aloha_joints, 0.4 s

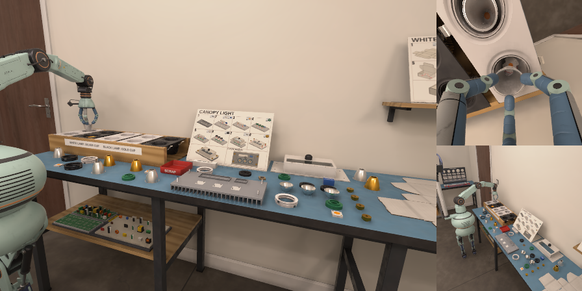R joints 75 58 48 8 73 -24, 166 -655 951, 0 1 -100, 60 -80 -1, 39, tips 0 -27 146, 24 14 146, -23 14 146. Torso joints 273. Base. Camera -1078 423 1150, 32 -92 -22, -94 -33 3
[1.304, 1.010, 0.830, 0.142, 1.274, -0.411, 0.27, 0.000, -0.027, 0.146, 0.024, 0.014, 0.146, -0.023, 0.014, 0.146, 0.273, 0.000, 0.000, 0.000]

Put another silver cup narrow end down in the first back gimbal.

[1.299, 1.025, 0.845, 0.147, 1.240, -0.411, 0.17, 0.000, -0.021, 0.144, 0.017, 0.009, 0.143, -0.016, 0.010, 0.143, 0.273, 0.000, 0.000, 0.000]
